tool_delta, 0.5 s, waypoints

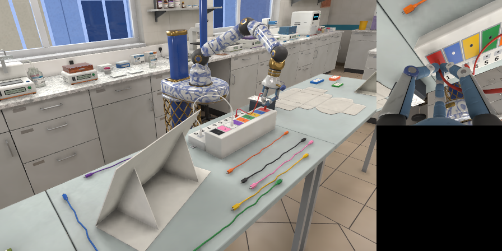R 382 449 1193, -16 99 3, -97 -16 20, 0, tips 0 -8 144, 6 5 146, -6 6 146. Base. Camera 593, -2 42 91, 100 4 0

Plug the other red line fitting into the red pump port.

R499498514500500500516t500517490i476484481m524484481
